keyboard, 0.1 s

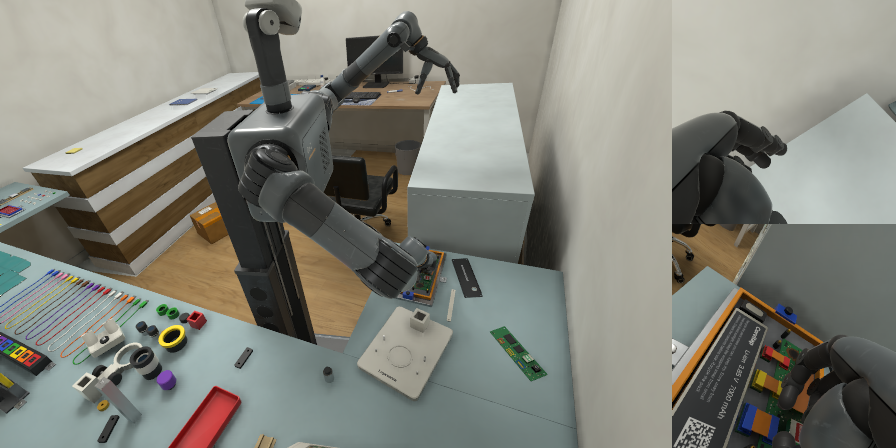R 179 845 838, 0 100 -1, 57 0 82, 8, tips 17 29 107, 26 64 109, 6 44 75, -13 40 66. L 296 352 1209, 0 100 0, -98 0 21, 96, tips 17 13 122, 29 -106 123, 6 -107 125, -18 -107 121. Base. Camera 877, -7 58 81, 99 12 0

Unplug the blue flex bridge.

R> f2
